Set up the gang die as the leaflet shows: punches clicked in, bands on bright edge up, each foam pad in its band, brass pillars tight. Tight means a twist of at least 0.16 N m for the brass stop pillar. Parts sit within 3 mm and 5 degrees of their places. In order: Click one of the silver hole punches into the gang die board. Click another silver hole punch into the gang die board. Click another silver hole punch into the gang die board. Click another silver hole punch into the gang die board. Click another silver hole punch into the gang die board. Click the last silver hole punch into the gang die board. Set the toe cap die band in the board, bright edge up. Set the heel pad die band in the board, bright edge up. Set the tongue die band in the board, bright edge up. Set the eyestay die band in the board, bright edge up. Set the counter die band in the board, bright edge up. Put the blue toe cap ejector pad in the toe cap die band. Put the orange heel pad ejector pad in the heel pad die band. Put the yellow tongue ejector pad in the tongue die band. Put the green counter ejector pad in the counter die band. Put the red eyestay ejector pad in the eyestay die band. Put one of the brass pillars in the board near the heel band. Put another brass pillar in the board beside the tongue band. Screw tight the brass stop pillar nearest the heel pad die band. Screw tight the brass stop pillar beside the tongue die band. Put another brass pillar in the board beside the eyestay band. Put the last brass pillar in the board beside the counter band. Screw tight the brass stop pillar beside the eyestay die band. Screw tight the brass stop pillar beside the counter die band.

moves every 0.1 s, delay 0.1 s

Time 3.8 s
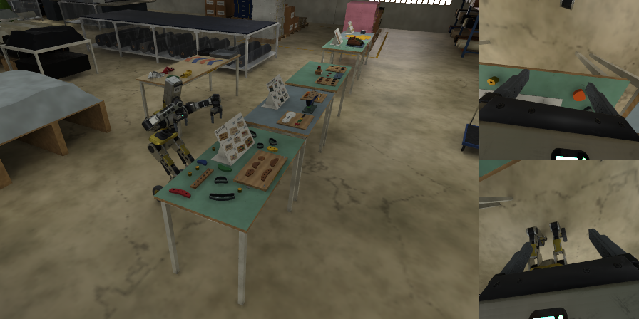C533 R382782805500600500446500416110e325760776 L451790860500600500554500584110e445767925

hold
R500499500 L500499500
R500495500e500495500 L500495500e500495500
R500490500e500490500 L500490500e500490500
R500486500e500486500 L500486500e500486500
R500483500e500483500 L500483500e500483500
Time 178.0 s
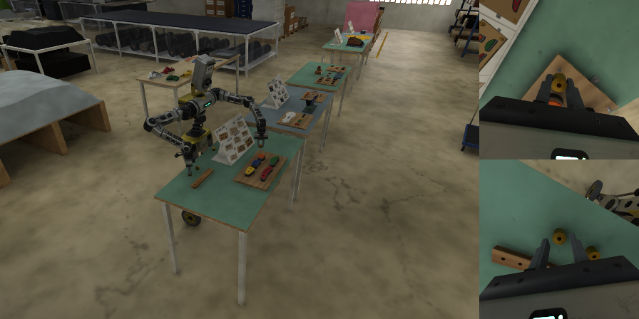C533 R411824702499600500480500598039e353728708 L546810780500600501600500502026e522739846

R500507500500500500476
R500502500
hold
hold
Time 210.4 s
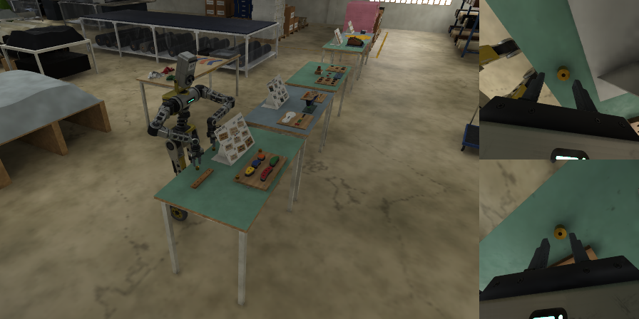C533 R422817720500600500570500571039e356736711 L447817795501600500533500406039e481744856

R500505502500470500500 L504505495500523500500
R500505501500472500500 L503506496500522500500
R500506501500482500500 L502506497500514500500
R500508500 L501508499
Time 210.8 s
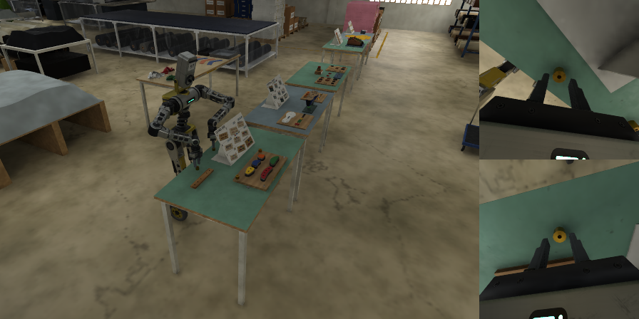C533 R422819721500600500539500592039e356737711 L448819794501600500504500400039e480745855

R500515500 L500514500
R500520500 L500520500500500500500
R500515500 L500516500
R500507500500500500476 L500507500500500500476
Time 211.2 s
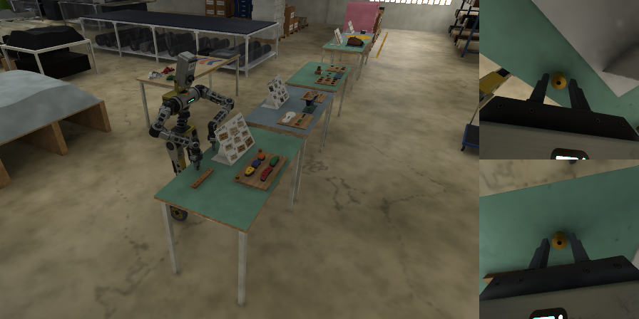C533 R422826721499600500538500592039e358739711 L448826794501600500504500400039e479748855

hold
hold
L500500500
R500498500 L500498500
R500486500 L500486500
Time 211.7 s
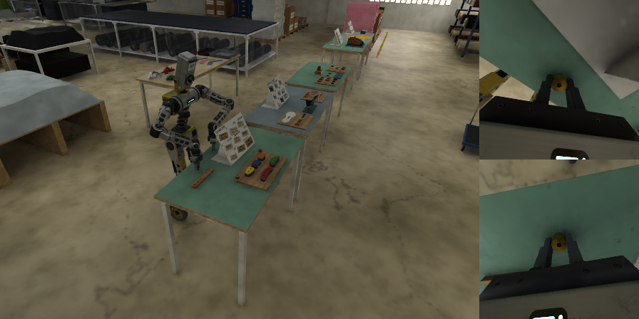C533 R422826721499600500538500593027e359739711 L448826794501600500504500400026e479748854

R501473500500498500500 L502473503500498500500
R503473500500483500500e495488499 L510471519500487500500
R506481501500467500500 L520475536500474500500
R509487501500458500500 L527478548500466500500
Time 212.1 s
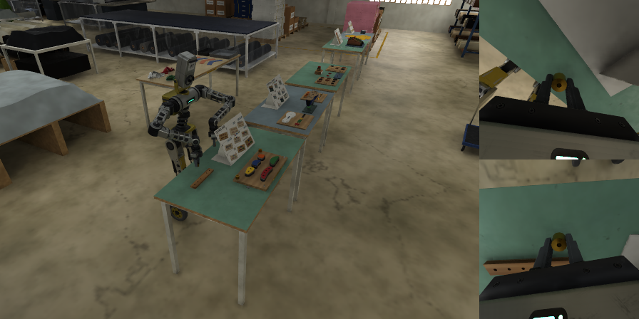C533 R424816721500600500514500599027e357735711 L452815801501600500523499403026e484742864

R509490501500454500500 L530480553500463500500
R509493501500452500500 L530483554500461500500e507486563
R509495501500452500500 L529486553501462501500
R509496501500452500500 L525489545501468501500
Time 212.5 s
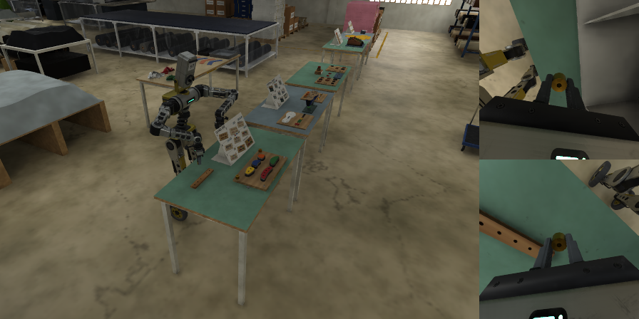C533 R428813722500600500446500584027e360735711 L465807824501600500572499430026e487737891

R509496501500452500500 L519492534501476500500
R509496500500452500500e509497500 L510495518501487500500
R509496500500452500500e509496500
R509496500500452500500e508497500 L500500500
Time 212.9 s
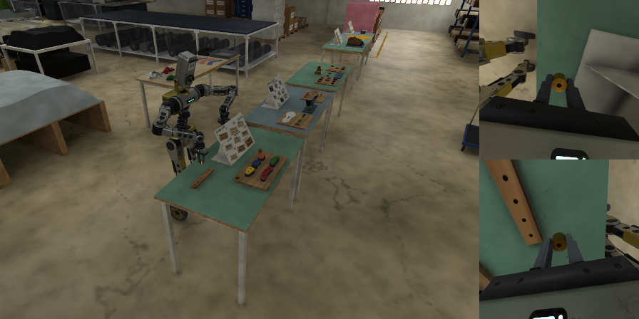C533 R432811722500600500404500527027e364734710 L470805834500600501586500448026e485735902

R509497500500452500500e509499500
R509496501500452500500e508499500
R509496501500452500500e507498500
R509495501500452499500e508498501
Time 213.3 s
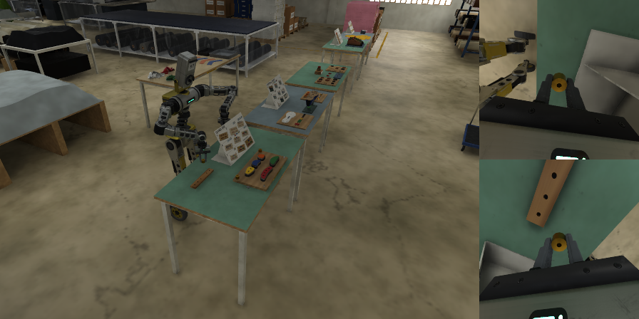C533 R436809722500600500410500457027e368733710 L470805834500600501585500448026e485736902

R509496501500454500500e506497500
R507497501500462500500
R505498500500472500500
R503498500500485500500
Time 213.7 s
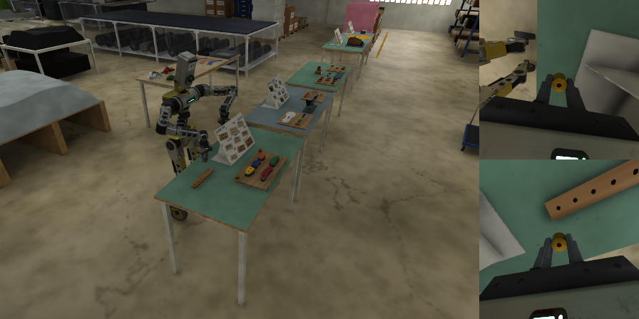C533 R439808722500600500448500415027e370733711 L470805834500600501585500448026e485736902

R501499500500495500500
R500500500
hold
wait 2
B499500497
